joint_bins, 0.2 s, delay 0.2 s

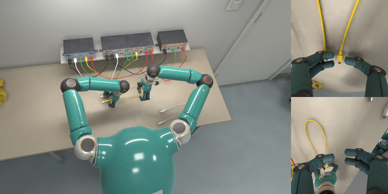R joints 108 70 -62 122 109 -83 -112, 405 -100 122, -11 25 -96, -98 -19 6, 22, tips 0 -20 129, 12 19 131, -12 19 130. L joints 122 41 -95 108 87 -97 107, 452 108 15, 11 44 -89, -96 -20 -21, 22, tips 0 20 129, 12 -19 131, -12 -19 131. Torso joints 362. Base. Camera -191 109 1347, 42 -17 -89, -19 -98 10

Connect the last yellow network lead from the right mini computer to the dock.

128 128 128 128 128 128 128 44 128 128 128 128 128 128 128 128 128 127 127 128 128 127 128 128 44 128 128 128 128 128 128 128 128 128 128 128 128 128
